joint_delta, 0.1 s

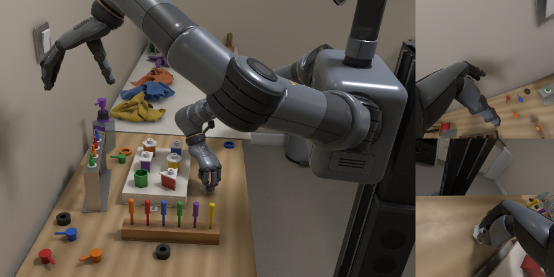R joints 31 54 -49 115 94 -82 -79, 389 -118 26, 0 0 -100, -70 72 0, 11, tips 17 32 123, 25 58 125, 6 60 125, -13 40 64. L joints 100 67 -66 78 -104 90 -129, 639 200 462, 0 0 -100, -94 -34 0, 96, tips 17 13 122, 29 -106 123, 6 -107 125, -18 -107 121. Torso joints 652. Base. Camera 278 961 764, 10 -88 -47, -99 -14 6

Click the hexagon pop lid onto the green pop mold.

R500500500499500500500489t502515495i500495498m500492497r500500497 B500500500
